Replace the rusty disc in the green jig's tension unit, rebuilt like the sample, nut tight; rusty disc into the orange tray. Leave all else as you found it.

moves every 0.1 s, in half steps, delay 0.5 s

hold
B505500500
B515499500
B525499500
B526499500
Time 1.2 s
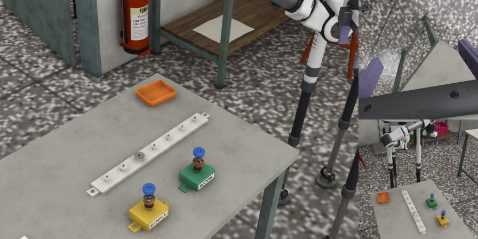C538 R609659525503600499504498400110e544630583

B516499500
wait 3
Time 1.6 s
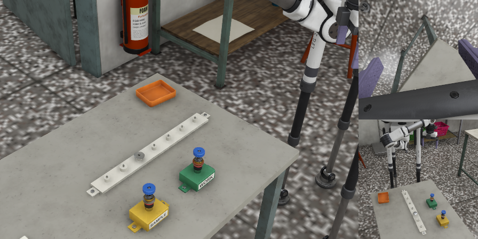C538 R604659523503600498504498400110e539630581

hold
hold
hold
R484500491500508500460
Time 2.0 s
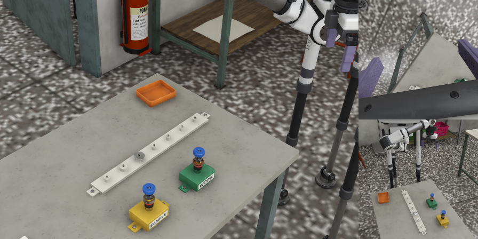C538 R600659521503600499504498400110e535630579

R463500481500516500460
R443500472500526500460
R433500466502534500460
R431500464502538500460
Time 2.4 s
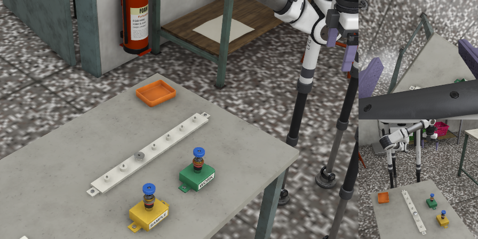C538 R600659521503600499504498400110e536630579

R435500465500538500472
R438500469500538502500
R442502470500538502500
R445502471500540500500
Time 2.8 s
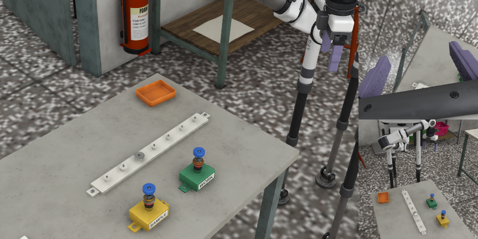C538 R590659516503600499487499401072e535630582

R445502473500540500500
R447502473500538500500
R449504472500538500500
R449504474500538500500e495512487
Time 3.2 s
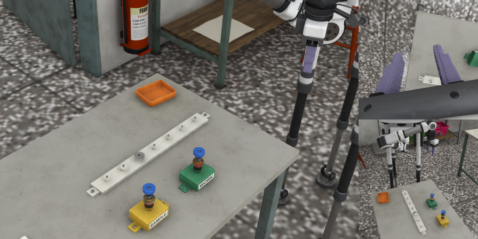C538 R576659509502600499460500408044e535629585

R449504474500538502500e492520481
R451506474500538502500
R451506474500540500500
R452506476500540500500
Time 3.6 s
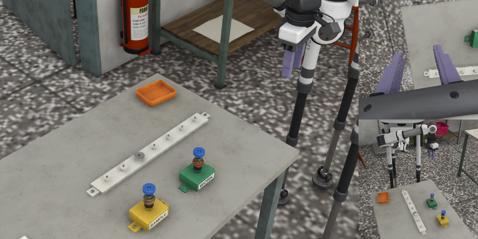C538 R565660504503600499436501423044e536628586

R452508476500538500500
R452508476500538502500
R452510476500538502500
R452512476500538500500
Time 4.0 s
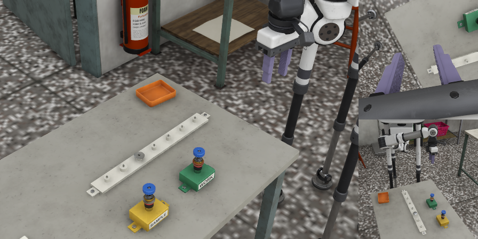C538 R556661499502600500419501441044e535630583

R451514474500538500500
R451514474500538500500
R451516474500538502500
R452520476500538502500
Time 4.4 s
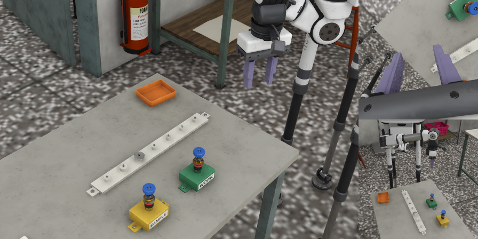C538 R544663494501600500405501470044e536629580

R452524476498540500500
R451528474498540500500
R449532474500538500500
R452542476500538500500
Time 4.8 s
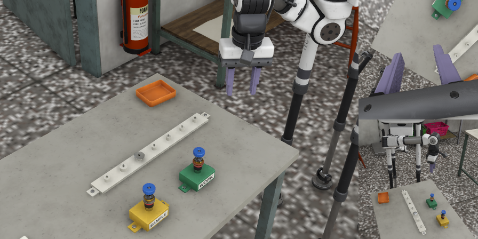C538 R534667489501600500400501498044e536630576

R456550477500538500500
R461560480500538502500
R470566484500536502500
R482560492498528500500
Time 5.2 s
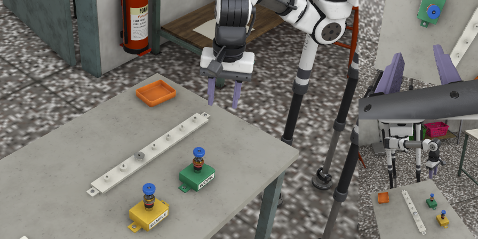C538 R524672483501600500403501526044e536632571

R493544495498518500500
R498524498
R500508500500502500500
hold
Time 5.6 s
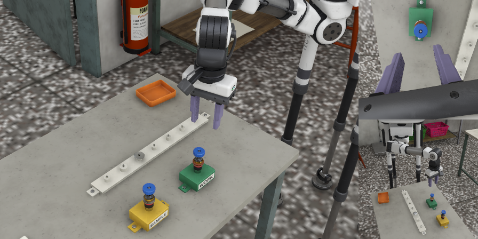C538 R516685479500600501414500551044e535638567

hold
R500522502500500500500
R500544502
R500558502
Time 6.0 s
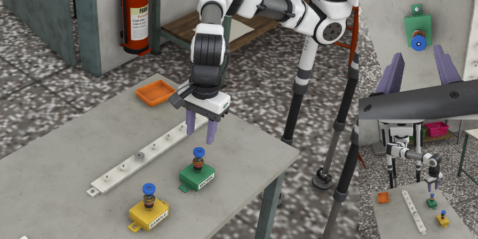C538 R515691479500600500419500558044e534640567

R500554500
R500538500
R500520500
R500508500
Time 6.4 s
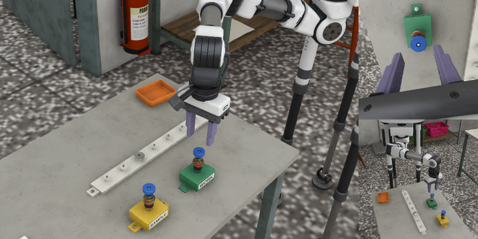C538 R515695479500600500419500558044e533642568

R500504500500500500460
R500502500500500500460
R500500500500498500460
R500500500500498500460
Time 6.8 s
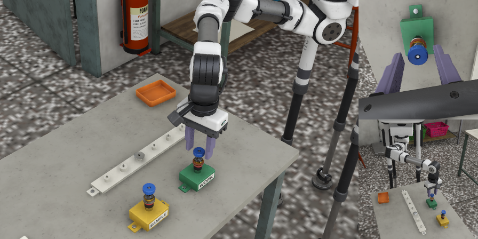C538 R515703479500600500419500558044e531645568

hold
hold
hold
hold
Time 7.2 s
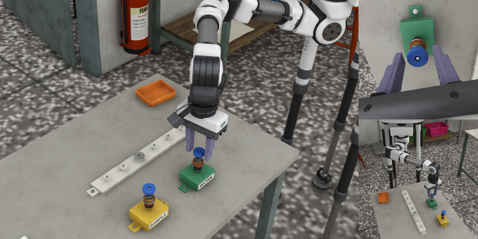C538 R515704479500600500418500558028e531646568

hold
R498500500500458502500
R498500500500416502500
R498500500500396502500
R498500500500396502500
R498500500500396502500
R498500500501396504500
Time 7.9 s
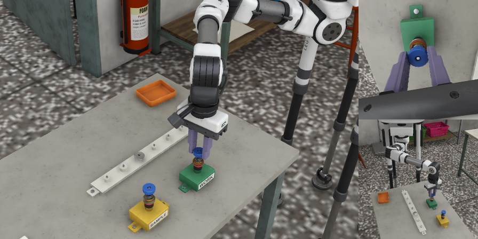C538 R515704479500600500413500549027e531646568

R498500500499396504500
R498500500499398504500
R498500500499398504500
R498500500499396504500
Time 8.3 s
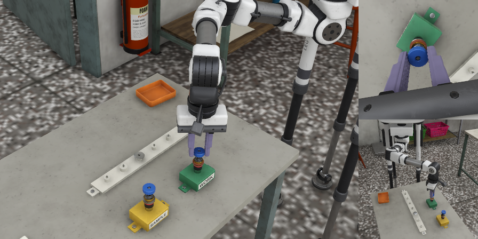C538 R515704479501600500403501477027e530650568

R498500500498396502500
R498500500498396502500
R498500500498396502500
R498500500498396502500
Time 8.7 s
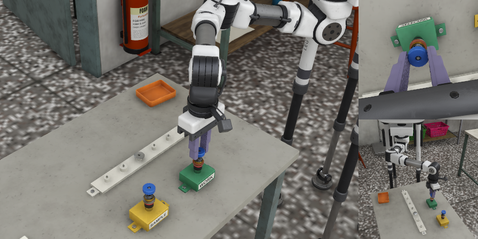C538 R515704479501600500444501417027e530652568

R498500500498396502500
R498500500498396502500
R498500500498396502500
R498500500498402502510
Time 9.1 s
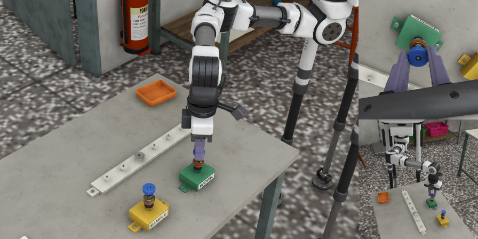C538 R515704479501600501507500400027e529654568

R498500500498432502507
R498500500500474502500
R498500500500534500500
R500498500500584500500
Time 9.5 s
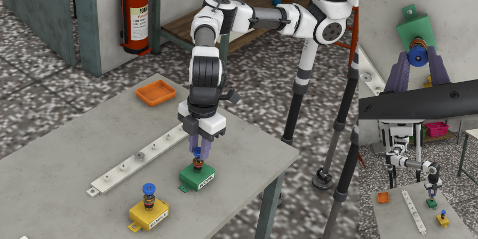C538 R515704479501600500579500439027e529656567

R500498500498608500500
R502500500498614498500
R500502500500614498500
R500500500500614498500
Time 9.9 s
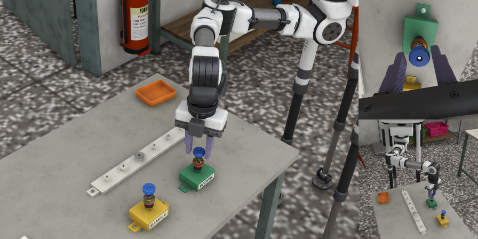C538 R515704479500600500590500456034e529656567

R502498500500614498500
R500498500500614498500
R500500500500612498500
R500502500500612498500
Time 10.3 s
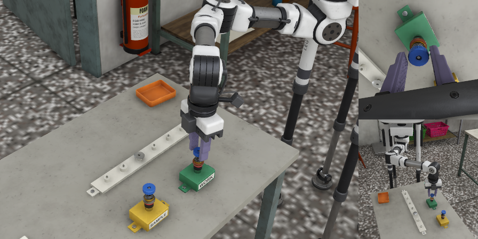C538 R515704479500600500540500409034e529655568

R500500500500614498500
R500500500500614500500
R502500500500614500500
R502500500500614498500
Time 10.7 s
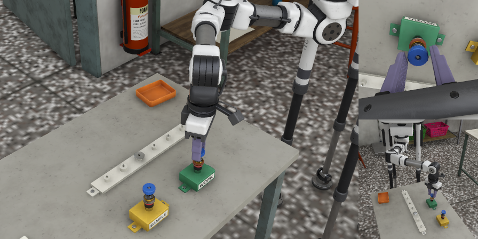C538 R515704479500600500452500412034e530652568

R500500500500614498500
R500500500500614498500
R500500500500614500500
R500500500500612500500
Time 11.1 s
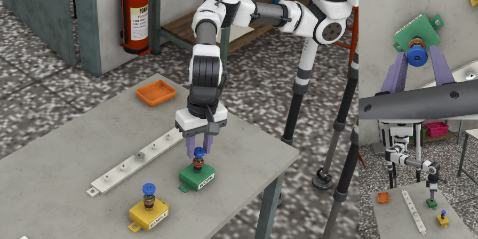C538 R515704479500600500403500476034e530649568

R500500500500612498500
R500500500500614498500
R500498500500614498500
R500500500500614500500
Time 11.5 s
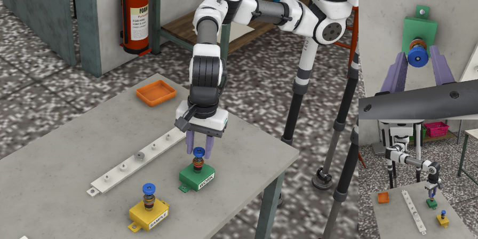C538 R515704479500600500416500555034e531646568

R500500500500614500500e500500500
R500500500500614498500
R500500500500614498500e500500500
R500498500500614500500e498504502
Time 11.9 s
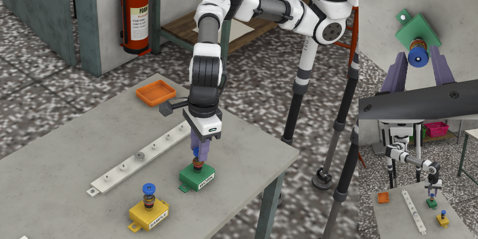C538 R515704479500600500482500598034e532643568

R500500500500612498500
R498502502500606498466
R500500500500574500500
R502498500500538500500
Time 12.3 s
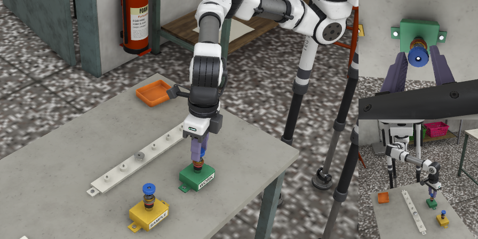C538 R515704479500600500552500586034e533642568

hold
hold
hold
hold
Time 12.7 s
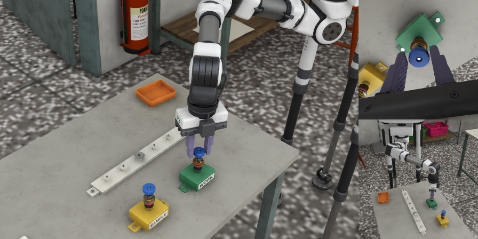C538 R515704479500600500598500521034e533641568

hold
R500500500500456500500
R500500502500410500500
R500500502500388502500
R500500502500386502500
R500500502500388502500
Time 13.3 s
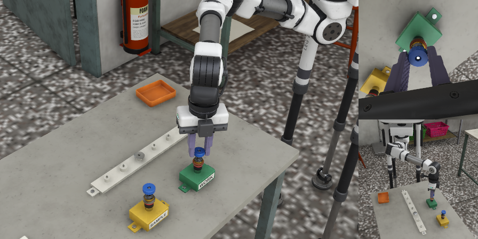C538 R515704479500600500599500516027e533641568

R498500502500388502500
R498500502500386502500
R498500502500386502500
R498500502498388502500
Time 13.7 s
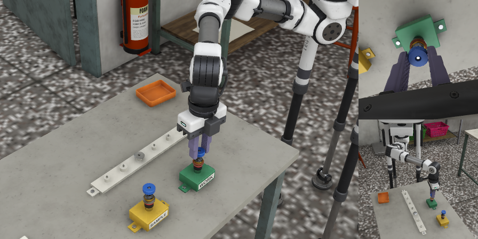C538 R515704479501600500564500577027e532644568

R498500502498388502500
R498500502498388502500
R498500502500386502500
R498500502500386502500
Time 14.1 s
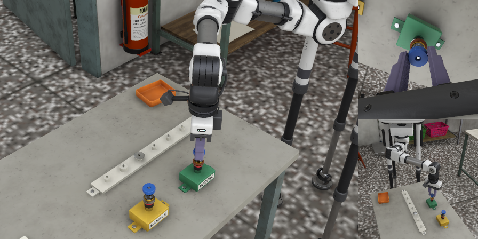C538 R515704479501600500487500599027e531648568

R498500502500388502500
R498500502501388504500
R498500500501386504500
R498500500499386504500
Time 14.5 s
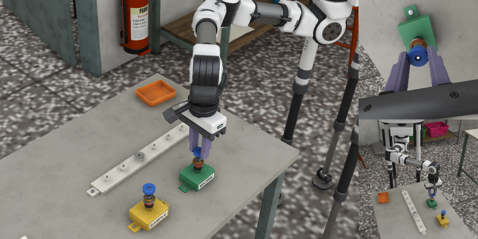C538 R515704479501600500419501559027e530650568

R498500500499388504500
R498500500499388504500
R498500500499386504500
R498500500499386504500
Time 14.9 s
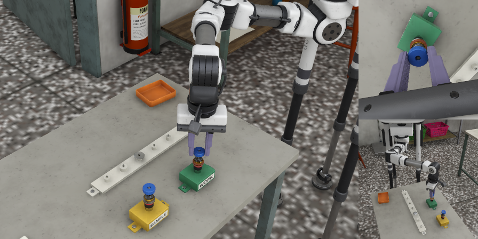C538 R515704479501600500402501481027e529653568

R498500500498388502500
R498500500498388502500
R498500500498386502500
R498500500498386502500
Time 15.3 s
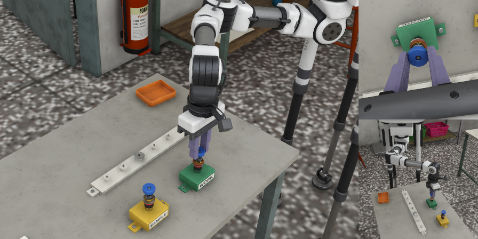C538 R515704479501600500446501416027e529655568

R498500500498388502500
R498500502500388502500
R498500502500394502510
R498500502500426502507
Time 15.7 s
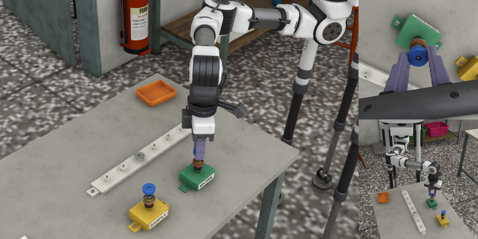C538 R515704479501600500525500403027e529656567

R498500502500470502500
R498500502500532502500
R498500502500584500500
R500500500500610500500
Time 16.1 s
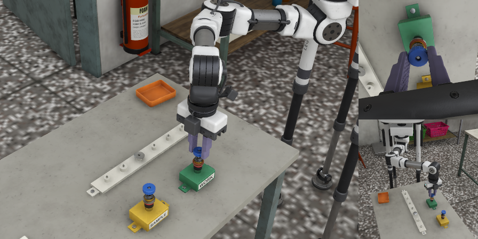C538 R515704479501600500587499450027e529658567

R502502498500614500500
R502500498500614500500
R500500500500614498500
R500500500500614498500
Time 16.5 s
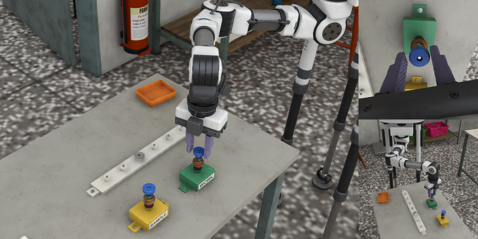C538 R515704480500600500579500438034e528658568

R500500500500614498500e500500502
R502500500498614498500
R500500500500612498500
R500500500500612498500
